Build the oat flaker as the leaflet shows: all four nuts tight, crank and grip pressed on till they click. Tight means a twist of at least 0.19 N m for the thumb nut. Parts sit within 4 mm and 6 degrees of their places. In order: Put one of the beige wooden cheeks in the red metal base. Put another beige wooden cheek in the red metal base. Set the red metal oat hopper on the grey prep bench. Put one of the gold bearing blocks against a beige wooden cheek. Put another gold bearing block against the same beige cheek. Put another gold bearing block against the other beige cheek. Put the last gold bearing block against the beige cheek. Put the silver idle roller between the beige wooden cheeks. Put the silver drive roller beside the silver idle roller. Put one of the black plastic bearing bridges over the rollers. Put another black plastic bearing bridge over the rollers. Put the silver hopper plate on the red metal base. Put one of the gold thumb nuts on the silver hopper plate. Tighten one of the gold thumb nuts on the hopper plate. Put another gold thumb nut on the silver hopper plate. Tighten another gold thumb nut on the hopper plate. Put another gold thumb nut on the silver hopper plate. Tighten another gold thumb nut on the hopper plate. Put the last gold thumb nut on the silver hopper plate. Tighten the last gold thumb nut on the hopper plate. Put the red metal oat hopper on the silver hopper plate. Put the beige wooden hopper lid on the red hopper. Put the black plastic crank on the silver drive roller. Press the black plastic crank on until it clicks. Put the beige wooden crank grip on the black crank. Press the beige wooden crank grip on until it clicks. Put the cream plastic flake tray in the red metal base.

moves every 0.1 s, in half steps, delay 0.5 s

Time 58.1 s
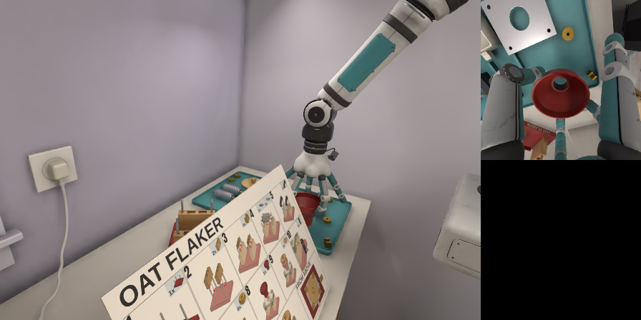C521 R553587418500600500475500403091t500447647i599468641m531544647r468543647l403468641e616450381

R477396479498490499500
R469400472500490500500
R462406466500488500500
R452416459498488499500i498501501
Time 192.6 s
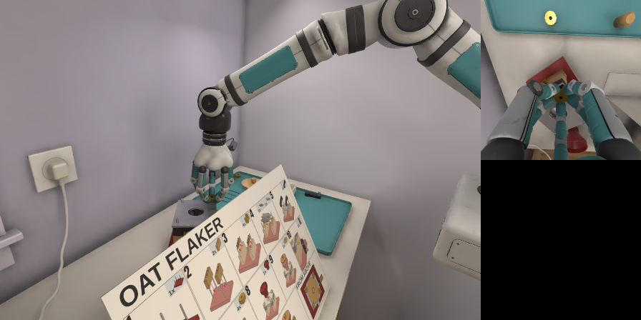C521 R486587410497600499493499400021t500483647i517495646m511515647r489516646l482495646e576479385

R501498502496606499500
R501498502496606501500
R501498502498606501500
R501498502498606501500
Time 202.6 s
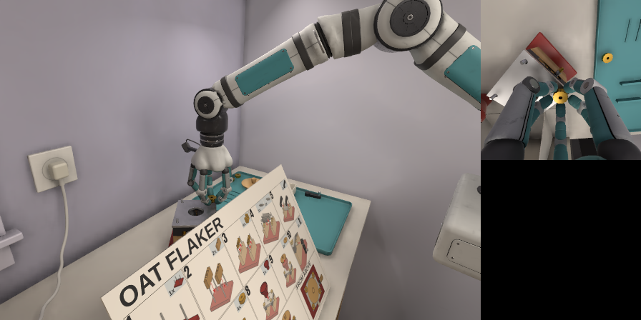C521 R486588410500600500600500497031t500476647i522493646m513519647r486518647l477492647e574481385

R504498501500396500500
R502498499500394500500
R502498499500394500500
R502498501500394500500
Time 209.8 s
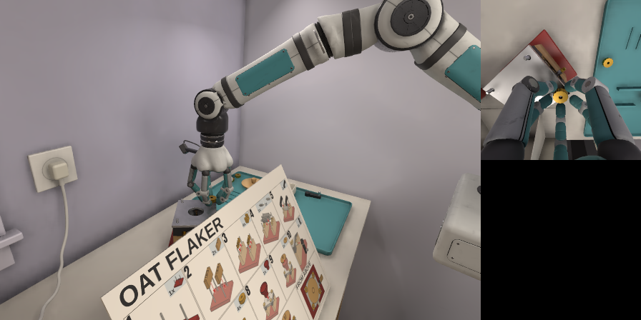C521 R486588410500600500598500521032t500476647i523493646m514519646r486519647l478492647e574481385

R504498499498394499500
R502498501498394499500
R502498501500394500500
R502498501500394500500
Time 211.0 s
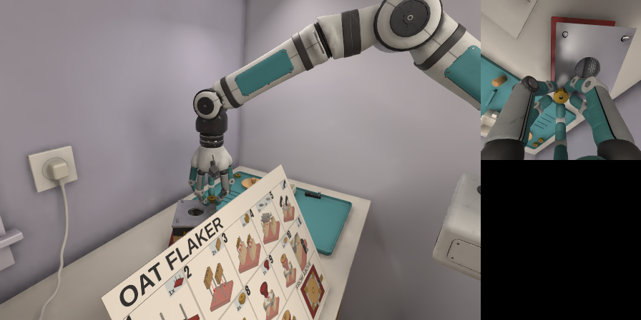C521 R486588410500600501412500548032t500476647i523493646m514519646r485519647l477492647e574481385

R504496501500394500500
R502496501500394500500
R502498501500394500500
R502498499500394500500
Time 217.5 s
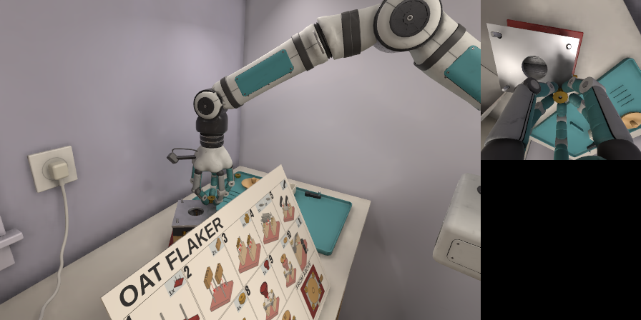C521 R486589410500600500565499576030t500477646i521491646m516517646r488519646l478494646e574481385

hold
R502498499t500503500i498501500m498498500r502497500l503501500
R501498498498502501500t500504500i496501500m497497500r503496500l504501500
Rt500504500l504501500
Rt500504500i496501500m497497500r503496500l504501500
Rt500504500i496501500m497497500r503496500l504501500
Rt500504500i496501500m500501500r500500499l504501500
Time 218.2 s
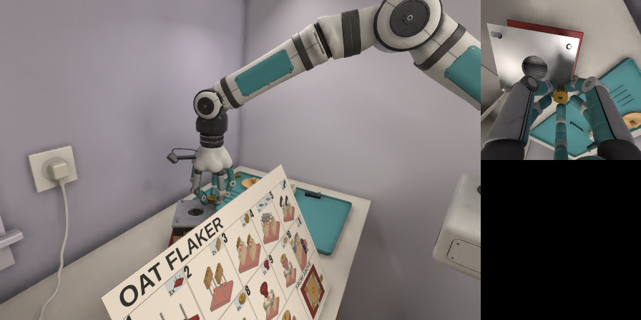C521 R485589410500600500565500576031t500477646i522493646m514518646r486519647l478493646e574481385

Rt500501500i499500500m499499500r501498499l501500500
Rt500508496i489504494m492489494r508488493l512504494
R504498501500502500500t500515491i479507487m486480486r515479486l522507486
R504498501500512500500t500520487i473509480m482475479r519474479l528509479
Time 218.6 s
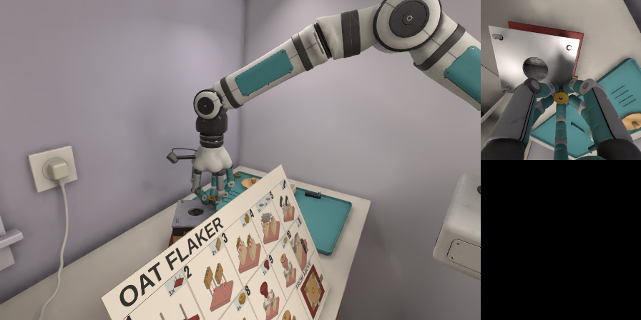C521 R485589410500600499566501575024t500481647i519494646m512516647r488516647l481494647e574481385

R502498499500524500500i474509481m483477480r518476480
R502496499500532500500r517476480l527509481
R502496501500538500500m482478481r515475480l526509482
R502496501500542500500i475511482m480479481l526507482
R502496501500542500500m479480481r512473481l527505482
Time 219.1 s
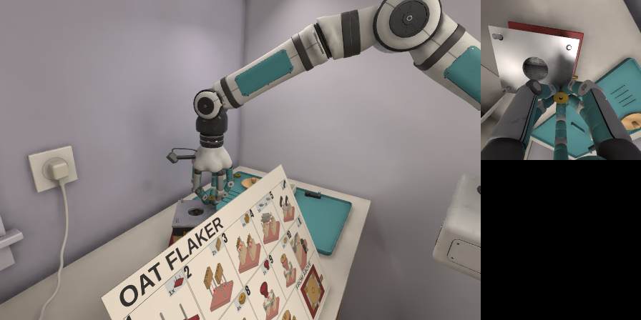C521 R485589410500600499568500573020t500483646i517494646m511514646r490515646l483494646e574481385

R502496501500536500500i477514482m477482481r510472481l527502482
R504496501502530501500
R504496501502518501500i478517482m474484481r509471481l527498483
Rt500514492i482511487m482485486r510479486l521502488
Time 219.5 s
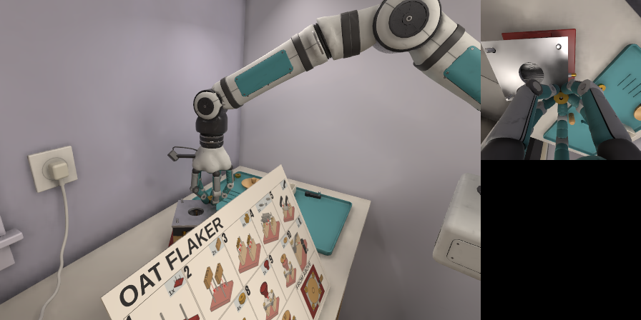C521 R485589410500600499583500555020t500483646i515492645m514512646r493517646l483497645e574482385

Rt500505498i494505497m493496497r502492497l508499497
R504494501t500499500i501500500m500501500r499500500l500499500
Rr499500500l500499500
Rt500500499i501501499m500501499l500499499
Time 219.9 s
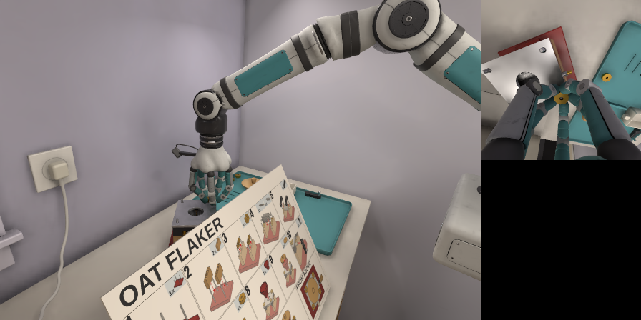C521 R485589410500600500594500533020t500483645i514490645m515510645r494517646l483500645e574481385

Rt500500499i501501499m500501499r499500499l500499499
Rt500498499i503501500m501503500r498502499l498498499
Rt500497499i504500500m501504500r497503499l498498499
Ri503500500m501503500r498502500
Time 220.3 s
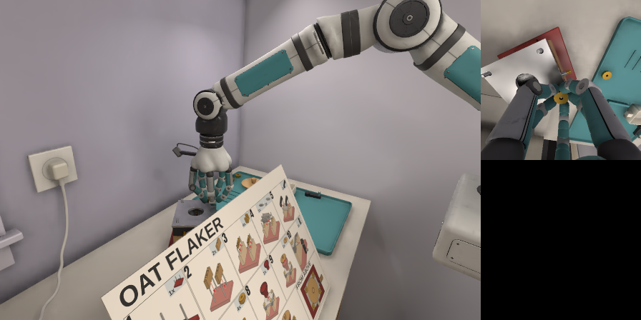C521 R485589410500600500594500533023t500481646i515488646m517511646r494519646l481500646e574481385

R502498499t500499500i501500500m500502500r498501500l499499500
Rt500499501i502502501m498503501r497499501l499497501
Rt500499501i503503501m498504501r496499501l499496501
Ri503503501m498504501r496499501l499496501
Rt500499501
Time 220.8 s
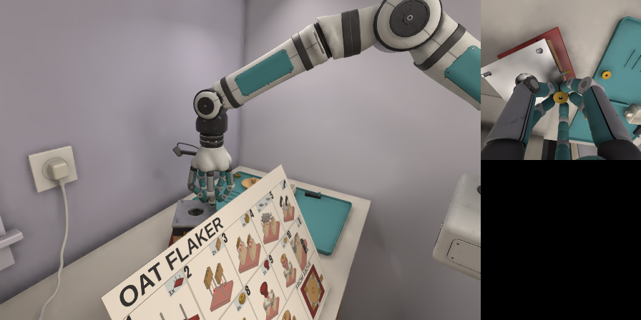C521 R485588410500600500594500533030t500478645i519488645m518514645r491521645l478498645e574481385

hold
Rt500501500i500501500m498500500r500498500l500499500
Rt500505500i497502501m497497500r502496500l504501501
R504498501498502501500t500505500m497497500r502496500
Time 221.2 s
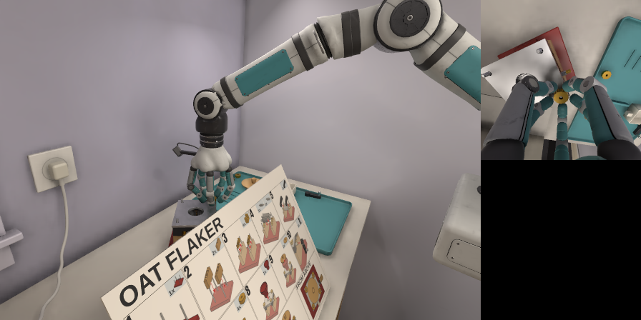C521 R485589410500600500594500533031t500477646i521491646m516518646r488520646l478494646e574481385

Rt500505500i496502500m497496500r503496500
Rt500505500i495502500m497496500r503496500l505502500
Rt500500499i494502500m497496500r501498500l506502500
Rt500502499i498501499m499499499r501498499l502501499
Rt500510495i488504493m492490493r508489493l512504493
Rt500518490i478507484m486481485r514481485l522507484
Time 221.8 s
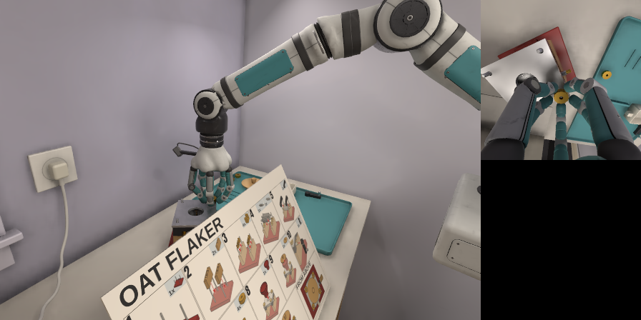C521 R485589410500600499595500532025t500480647i520493647m513517646r488517647l480494647e574481385

Rt500522486i471509479m482476479r518475479l529509478
Rt500521487i472509480m483477480l528509480
Ri473509481m483477481
R504496501500512500500r518477480l527509481
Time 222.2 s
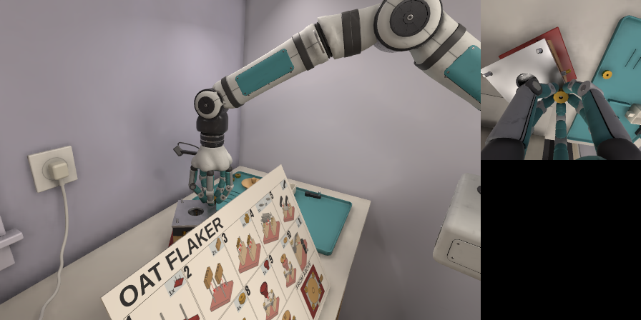C521 R485588410500600499595501532023t500481647i518494648m512516647r489516647l482494648e574481385

R504496501500524500500
R504496501500534500500
R504496501500540500500
R504496501500538500500i474512481m480479481r515475481l527505481
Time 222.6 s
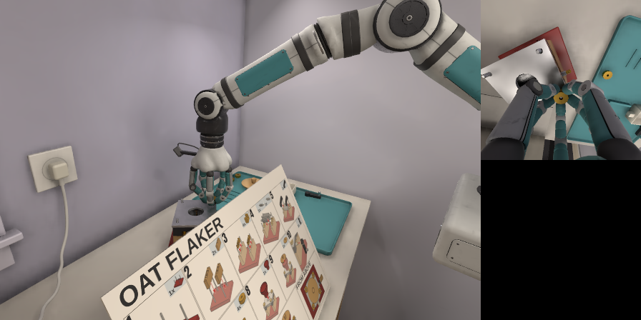C521 R485589410500600499595501532019t500483646i517495646m511514646r489514646l483495646e574481385

R504496501500532500500m478481481r513475481l527503482
R504496501500520500500i475515480m477482481r512474481l528501481
Ri476517480m477482481r511473481l529499481
hold
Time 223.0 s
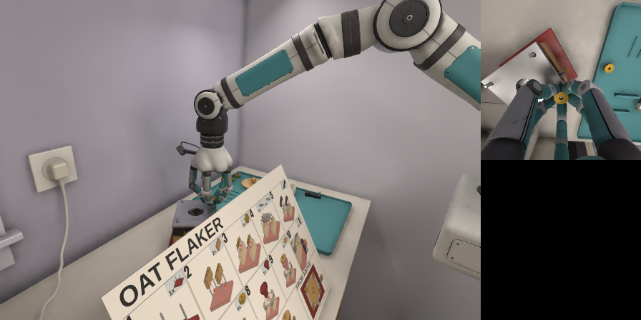C521 R485589410500600499600500510020t500483646i516492646m514512646r492516646l483498646e574481385

Ri477518481m476482481r510472481l529497481
hold
Ri477520481m476483481r509472481l530496481
Rt500516491i480513486m484484487r510480487l523501486
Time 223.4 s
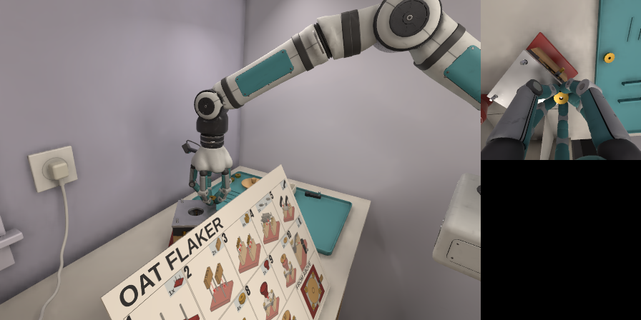C521 R485589410500600499600500495019t500483646i515491646m513512646r493516646l483498646e574481385

Rt500505497i494506496m493495496r503492496l509499496
R504494501t500499500i500499500m501500500r500501500l500501500
Rm500501500l500499500
Ri500500499r499500500l500499500
Rt500500499i501501499m500501499r499500499l500499499
Rt500498499i503500499m501503499r498502499l498498499
Rt500496499i504500500m502504500r497503499l497498499
Rm501503500l497498499
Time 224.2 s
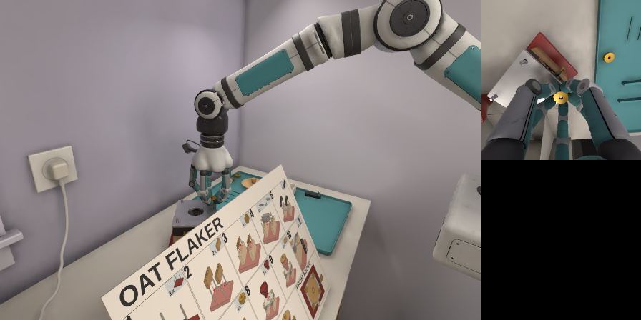C521 R486589410500600499600500495024t500480647i517489646m515513646r492518646l480498647e574481385

Rt500498500l498499500
Ri502502501m499502501r498500501l499498501
Rt500500501i502503501r497499501l500497501
Rm499502501
Rm499501500l500498500
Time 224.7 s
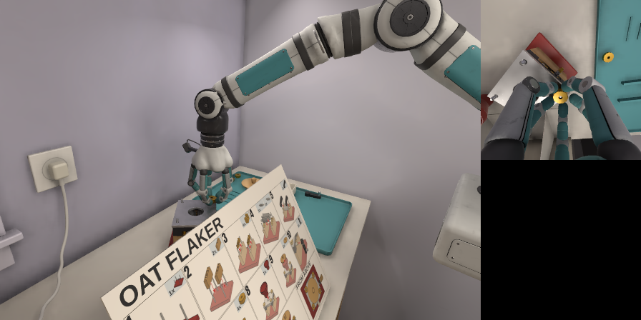C521 R486588410500600499600500495031t500476646i520489646m516517646r490521645l478496646e574481385

Rm499501500
R502494501i500501500r499499500
R502476501500496500500
R505458504500490500500
R511458520499474502500
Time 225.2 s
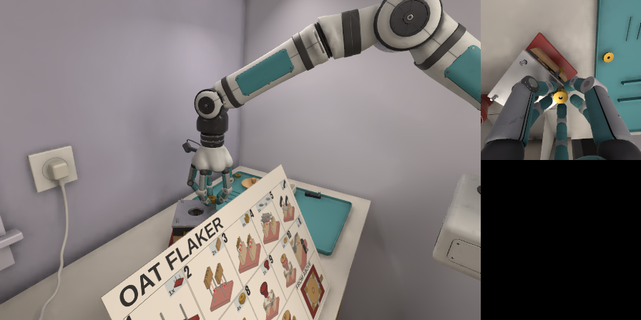C521 R485588410500600499600500495032t500476647i523492647m515519646r487520646l477493646e574481385

R517470540499456502500
R520494552499444502500
R520514554499438502500
R519524549499436502500
R518524545499436504500
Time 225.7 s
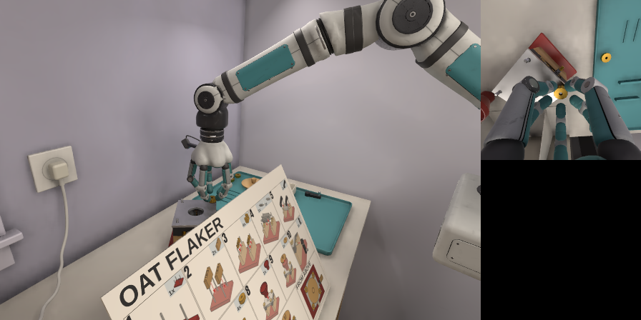C521 R486583411500600499600500501032t500476647i523492647m514519646r486519646l477493646e577478385

R519526543501436504500
R519526543501436504500
R517528540501436504500
R515532542501436504500
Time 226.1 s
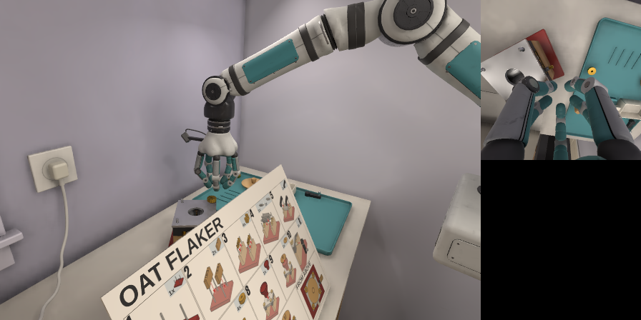C521 R489583421499600498591502541032t500476647i523493647m514519646r486519646l477493646e578479391

R515536540501436504500
R515540540501436504500
R515550534501438504500
R511556528501446504500
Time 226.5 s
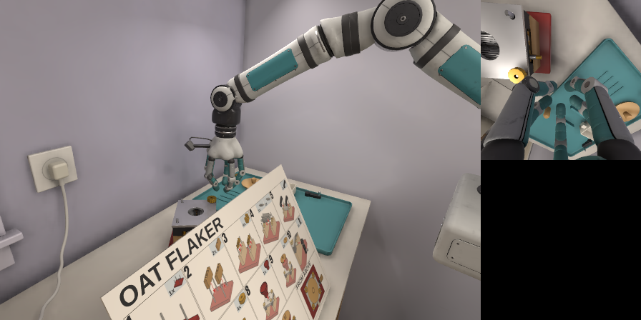C521 R492589431497600497562504579032t500476647i523493647m514519646r486519646l477493646e578481396

R506552514501464504500
R503540503499482502500
R502522499500492500500
hold
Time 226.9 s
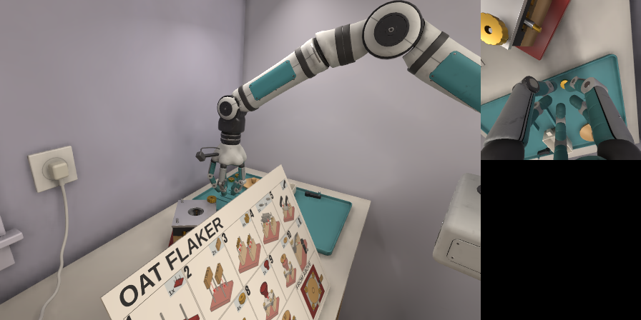C521 R495598439496600496519505598032t500476647i523493647m514519646r486519646l477493646e577487401

hold
hold
R502508501
R501520498501502502500t500502500i498501500m499499500r501500500l501500500
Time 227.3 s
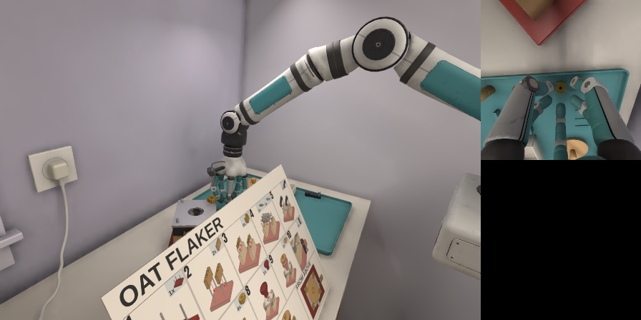C521 R496609442495600494496505600032t500476647i523493647m514519646r486519646l477493646e575492403

R501524498t500505500i495502500m497496500r503497500l505501500
R502520499t500505500i495502500
R502510501t500505500i495502500m497496500r502497500l505501500
Ri494502500m497496500r502496500l505502500
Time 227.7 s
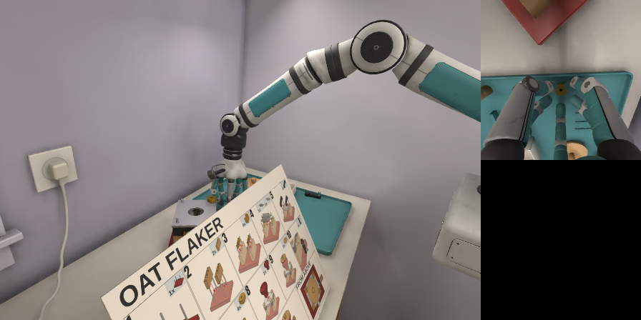C521 R496610442495600495495505600032t500476647i523493647m514519646r486519646l477493646e575492403

Rt500502499i497501499m498498499r501499500l502501499
Rt500505497i493502496m496494496r504495497l506502496
Rt500508495i489503493m493491493r507491494l511504493
Rt500509495i488504492m493490493r508490493l512504493
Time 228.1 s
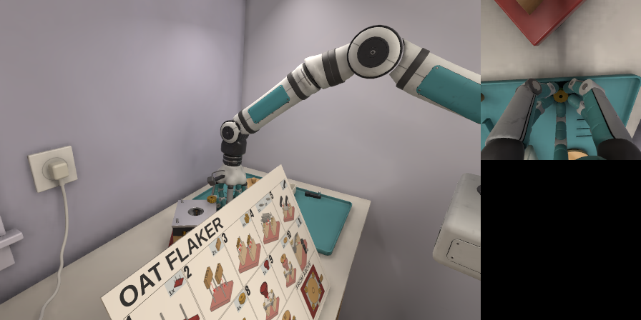C521 R496614441495600495496504600024t500481647i518494647m512516647r488517646l481494647e574494404

Rt500508496
Ri489503494
Rr507491494
hold
